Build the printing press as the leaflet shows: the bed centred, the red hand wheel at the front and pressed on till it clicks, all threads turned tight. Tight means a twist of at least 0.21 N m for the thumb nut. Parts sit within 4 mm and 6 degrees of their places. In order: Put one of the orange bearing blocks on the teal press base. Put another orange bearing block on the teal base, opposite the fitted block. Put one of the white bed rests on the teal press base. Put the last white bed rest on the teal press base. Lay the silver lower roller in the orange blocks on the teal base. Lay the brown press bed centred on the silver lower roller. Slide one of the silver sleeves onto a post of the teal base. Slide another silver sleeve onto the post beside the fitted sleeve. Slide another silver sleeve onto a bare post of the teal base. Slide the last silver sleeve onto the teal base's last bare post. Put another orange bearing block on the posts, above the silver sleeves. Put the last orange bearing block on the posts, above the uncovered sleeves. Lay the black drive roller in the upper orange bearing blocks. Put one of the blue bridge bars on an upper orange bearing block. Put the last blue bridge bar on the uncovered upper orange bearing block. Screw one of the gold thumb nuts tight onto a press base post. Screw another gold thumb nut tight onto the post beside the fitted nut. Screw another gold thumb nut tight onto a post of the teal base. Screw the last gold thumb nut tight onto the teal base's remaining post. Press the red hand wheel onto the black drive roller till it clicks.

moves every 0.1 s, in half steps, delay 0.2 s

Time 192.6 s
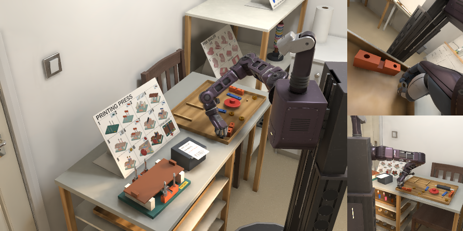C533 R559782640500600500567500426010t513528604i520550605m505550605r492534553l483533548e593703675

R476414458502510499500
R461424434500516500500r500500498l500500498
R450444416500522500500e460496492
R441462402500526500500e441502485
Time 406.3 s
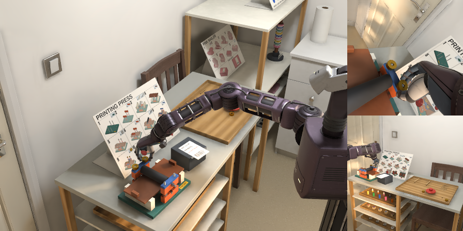C533 R473757566500600500402500518021t512522605i520556606m505556606r492534555l482533549e558692582

Rt504529488i498485495m499486494r500500498l500500498
R502498496500502500500r500500498
R502498496500516500500t504521493i499489497m500490496r500500498l500500498
R502498499500532500500t505523492i499488497m501489496r500500498
R502498499500542500500t506525490i498486495m500487494r500500498l500501498
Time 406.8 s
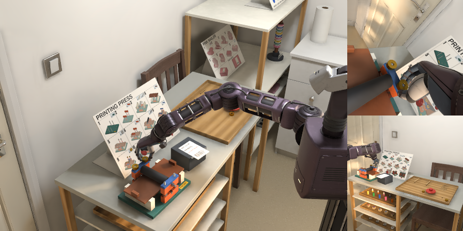C533 R473758566500600500402500521019t510524604i520555605m504555605r492534551l482533546e557692582

R502498499500546500500t507528488i497485495m499485494r500500498
R502500499500546500500m499484493r499500498l500501498e482494476
R503498501500546500500
R506498501500546500500i498488496r500501498l500501499
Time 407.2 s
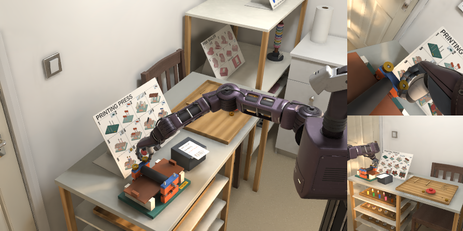C533 R473757566500600500410500544018t511524604i520554605m505556605r492534549l482534544e555692579

R506498501502546499500
R507498503502548499500
R507498503502546499500t510527489m498482492r500501499
R508498505500532500500
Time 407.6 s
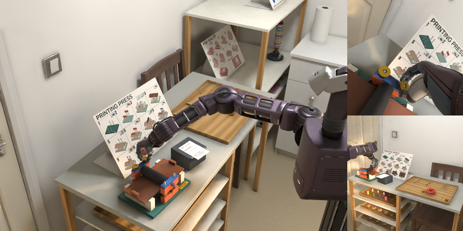C533 R472757565500600500426500568018t507525603i520552605m507558606r492535547l482535543e552691574

Rt514527489m497480491
hold
hold
R508498505501502497500t507515496i498494498m501490497
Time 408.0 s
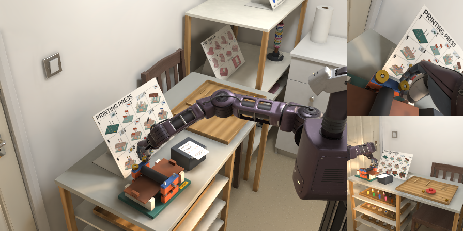C533 R472757565499600500439500579017t506525603i520552605m506558606r492536547l482535543e550692569

Rt498500500i499499500m502500500
Rt498498500i499501500m502503501
Rt498496500i499503500m501505500
Rt501490499i500509499m502511499r500500501l500500501
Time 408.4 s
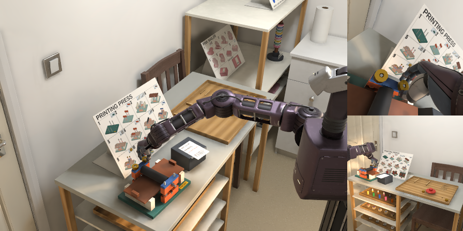C533 R473757566500600500439500579020t507523604i522554606m505559606r492536547l482535543e550692569

Rt504489500i499510499m501507499r500499505l500500503
Rt505493501m500503500r500499504l500499503
Rt504498501i499503500m499498500l501498505
R502492499t503501501r500498503
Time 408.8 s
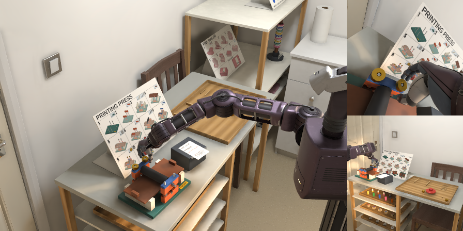C533 R473757567500600500440500580038t509514604i521563605m506567605r492535549l482535545e550693569

R506478501500498500500t502501500r500498503l500500502
R517466513500490500500l500500501
R538458531500480500500r500500502l500500501
R556464548500470500500e559462588
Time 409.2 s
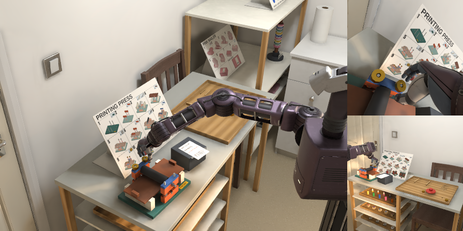C533 R474755567500600500439500579038t512514605i520565605m505565605r492533553l482534548e550692570

R565476556500464500500e574466593
R569490558500462500500r500501501
R569498558500462500500l500499501
R569502558500462500500
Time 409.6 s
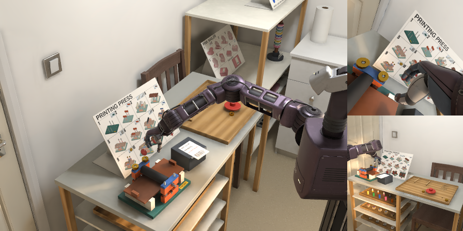C533 R484750576500600500424500565038t512514604i520565605m505565605r492533555l482533549e560685584

R569502558500460500500
R570504560500462500500
R571504562500462500500
R567506558500468500500
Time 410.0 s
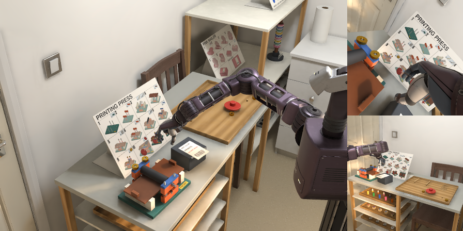C533 R496750588500600501410500544038t512514604i520565605m505565605r492534555l482532550e576685599

R557508549500474500500
R544508536499484498500
R529506524499492498500
R517504513
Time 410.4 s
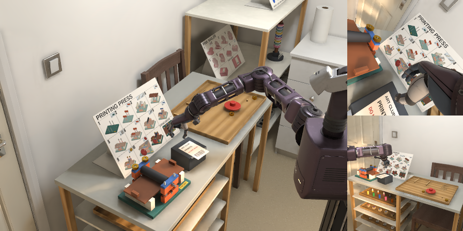C533 R509752600500600500403500524038t512514604i520565605m505565605r492534555l482532550e595688609

R507502503500498500500
R502500499
hold
hold
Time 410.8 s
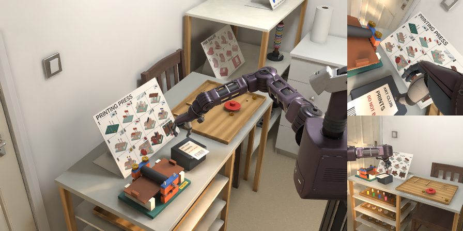C533 R511752602500600500402500522038t512514604i520565605m505565605r492534555l482532550e597689609

hold
hold
hold
R499500498
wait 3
B500499499
B502492491
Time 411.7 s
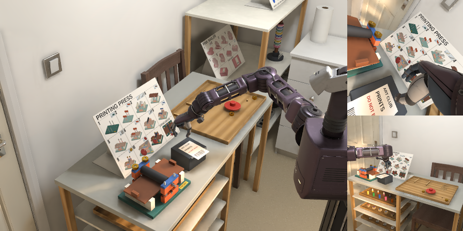C533 R511753602500600500402500522038t512514604i520565605m505565605r492534555l482532550e597689609

B505480476
B507467459
B509457447
B509452443
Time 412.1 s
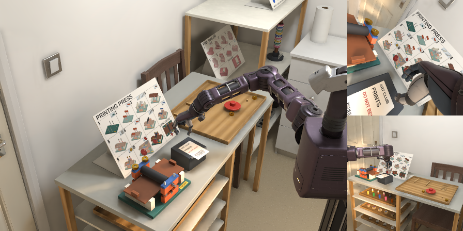C533 R513752608500600500403500525038t512514604i520565605m505565605r492534555l482532550e600689614

B509453445
B508462454
B506474467
B503487483
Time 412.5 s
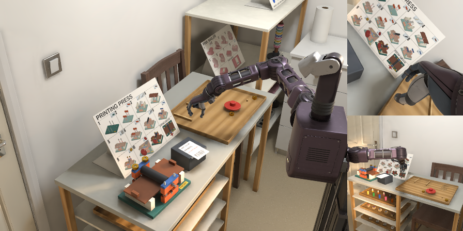C533 R531753647500600499408500540038t512514604i520565605m505565605r492534555l482532550e617689637

hold
hold
hold
hold
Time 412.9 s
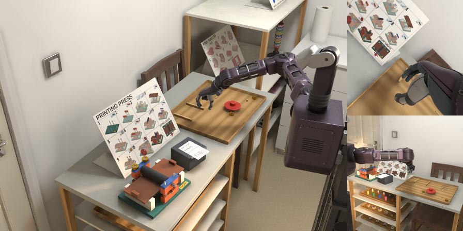C533 R540753660500600500411500546038t512514604i520565605m505565605r492534555l482532550e625689645

hold
hold
hold
hold
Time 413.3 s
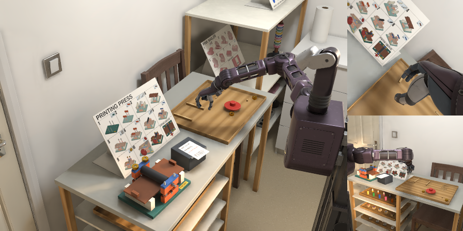C533 R540753659500600500411500546038t512514604i520565605m505565605r492534555l482532550e625689645

R501506497e500508500
R501522497e500524500
R499540498e500542500
R499552498e500552500
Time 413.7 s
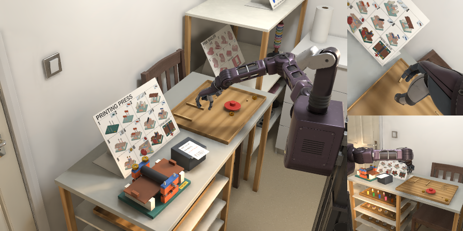C533 R540753659500600500411500546038t512514604i520565605m505565605r492534555l482532550e625690645

R500554500e500554500
R502546499e503550501
R501530497e504536500
hold
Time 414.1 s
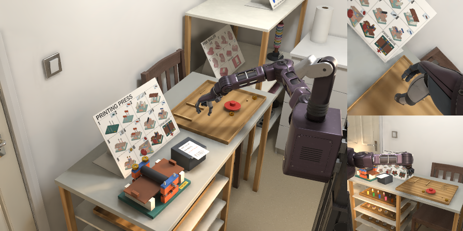C533 R539762659500600500411500546038t512514604i520565605m505565605r492534555l482532550e625698645

hold
hold
hold
hold
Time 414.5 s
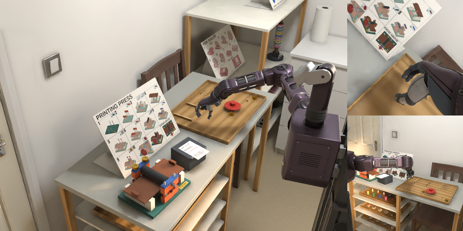C533 R539766659500600500411500546038t512514604i520565605m505565605r492534555l482532550e625702645

R516498507500498500500
R534496517500492500500t500499500
R562494532500480500500
R584496544500468500500
R595500549501462502500
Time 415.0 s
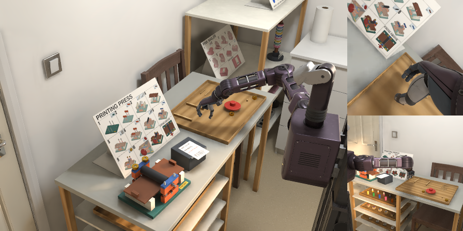C533 R542766661500600500410500544038t512514604i520565605m505565605r492534555l482532550e628703645

R595504549501458502500
R592508549502456499500
R591508547502456499500
R590510545502456499500
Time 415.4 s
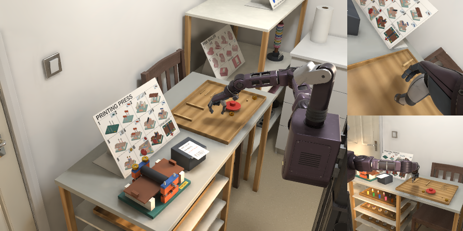C533 R559766670500600499403500522039t512513604i520565605m505565605r492534555l482532550e642706644

R586512543500458500500
R574518539500462500500
R560522531502468499500
R538524519502480499500
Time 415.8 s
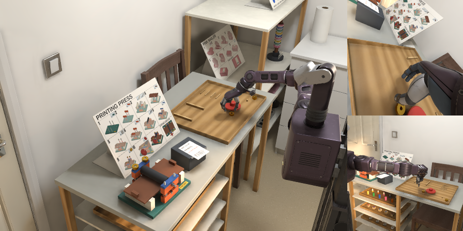C533 R576768680500600500400500494039t512513604i520565605m505565605r492534555l482532550e648707643

R520522509502488499500
R507514503
hold
hold
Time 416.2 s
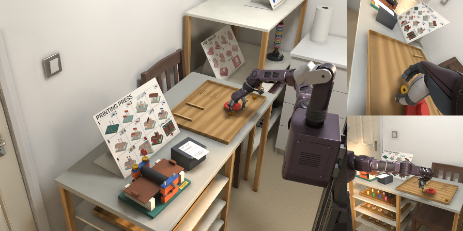C533 R584772684500600500402500479039t512513604i520565605m505565605r492534555l482532550e646707643

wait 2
R501498497
R501496497
R499486498
R496476500
R483468511
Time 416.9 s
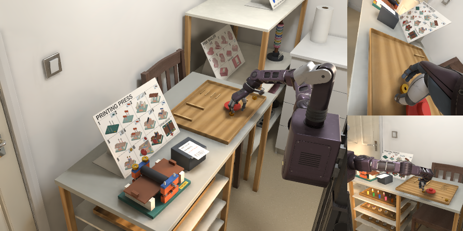C533 R585773685500600500402500478039t512513604i520565605m505565605r492534555l482532550e646707643

R473470524
R469494526
R473520521
R484530512
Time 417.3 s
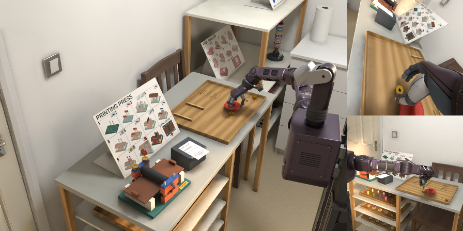C533 R582768687500600500402500478039t512513604i520565605m505565605r492534555l482532550e643707644

R493524504
hold
R501504497
hold
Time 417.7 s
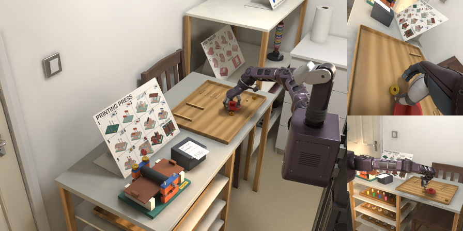C533 R578773690500600500402500478039t512513604i520565605m505565605r492534555l482532550e634708645

hold
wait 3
R500496496
hold
hold
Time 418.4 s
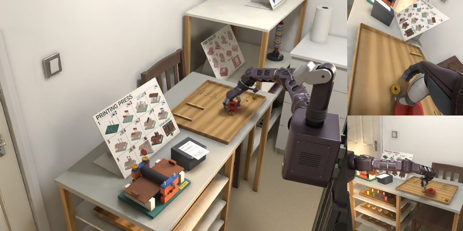C533 R578773690500600500402500478039t512513604i520565605m505565605r492534555l482532550e634708645

hold
R500504496
R500510496
R500510496501500502500
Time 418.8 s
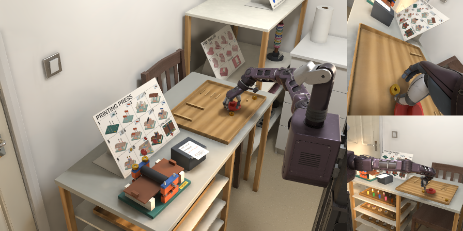C533 R578773690500600500402500478039t512513604i520565605m505565605r492534555l482532550e634708645

R501510497
R501518497
R501528497e487518499
R501530497e487524501
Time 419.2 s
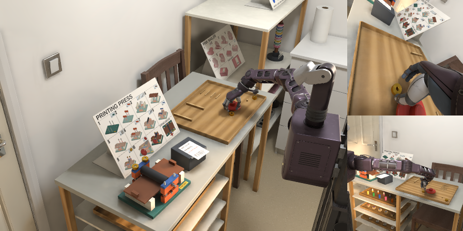C533 R578776690499600500402499478039t512513604i520565605m505565605r492534555l482532550e634708645

R501524497t500505500i500496501m500495500
R501514497
R499508498t500505500i500496500m500495500
Rt500504500i500494500m500495500
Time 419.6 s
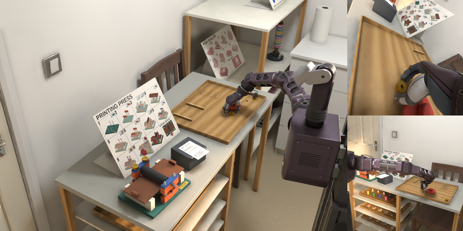C533 R579781690499600500402499478035t512515604i520563605m505563605r492534555l482532550e632711645

Rt500504500
R501498497t500504500
Rt500504499i500498499m500497499l500501499
Rt501510498i499496499m500495498r500500498l500501498
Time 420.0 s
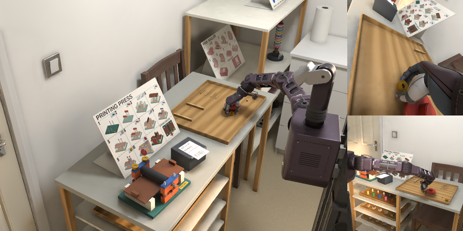C533 R578782690499600500402499478024t513520604i520557606m505557605r492534555l482532550e631712645

Rm500494498l501500498
Ri499496499r500500497l501500498
Rl501500498
Rt500507498m500496499r500500498
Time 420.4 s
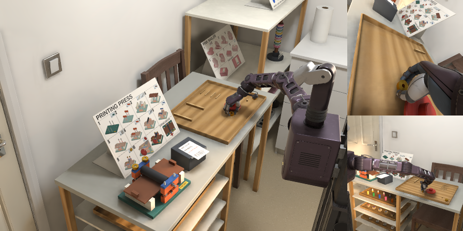C533 R578782690499600500402499478021t513522604i520556605m505556605r492534554l482533548e631712645

R499490494t500509497i500496499m500495498r500500498l500500498
R496474490t500510497r500500498l500500498
R488458472500498500500t500511497i499494499m500493498r499500498
R472446447500494500500r499500498l500500498
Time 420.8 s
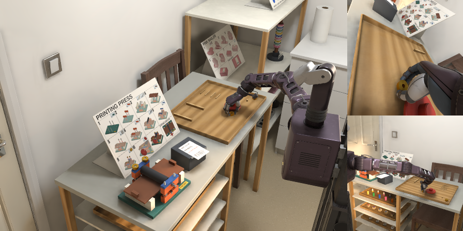C533 R578781690499600500402499478021t513522604i520555605m505556605r492534551l483533546e632712645

R456448419500490500500t500512498r500500498
R447458403500488500500t500513497m500493497r500501498l500501498
R443470394498488501500t501514496i499494498m500492497
R442478392498488501500
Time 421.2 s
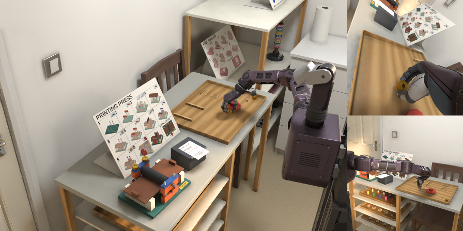C533 R571771677500600501404500473020t513522604i520555605m505555605r492534549l482533544e641707644

R441482391498488501500r500501499l500501499
R441482391500486500500
R441482391500486500500
R442480392498486501500
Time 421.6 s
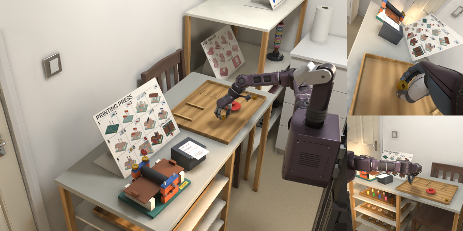C533 R562768659499600500406500466020t513522604i519555605m505555605r492535548l482535543e642707644

R442480392498488501500t500514496i500494498r499501500
R442482392497488499500
R441482391500488500500
R439482392500488500500
